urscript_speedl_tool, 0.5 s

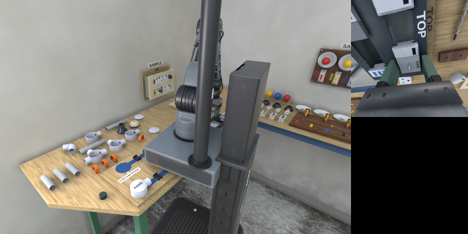R 224 555 1118, 0 100 0, -76 0 65, 55. Base. Camera 626, 0 46 89, 100 0 0

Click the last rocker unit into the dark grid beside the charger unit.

speedl(in_tool([-0.003, 0.004, -0.026, 0.00, 0.00, -0.01]), a=5)
rq_move(109)
set_base([0.000, 0.000, 0.000])
